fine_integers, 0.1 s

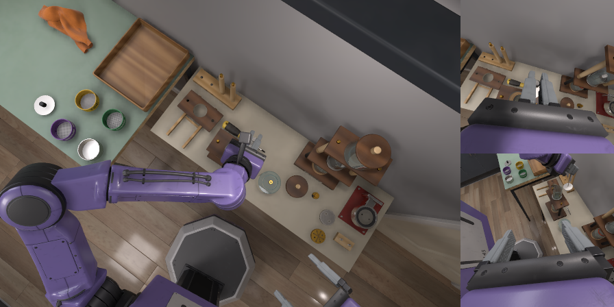R 328 -124 1214, 23 71 -67, 94 -33 -2, 94. L 583 92 1100, 75 -2 -66, -2 -100 0, 12. Base. Camera 428 89 1794, 13 6 -99, 45 -89 0
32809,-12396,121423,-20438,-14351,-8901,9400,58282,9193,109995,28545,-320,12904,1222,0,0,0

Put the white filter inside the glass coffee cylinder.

32815,-12363,121426,-20451,-14365,-8906,9400,55699,12627,110129,28597,-295,12866,0,-8,-1,-3
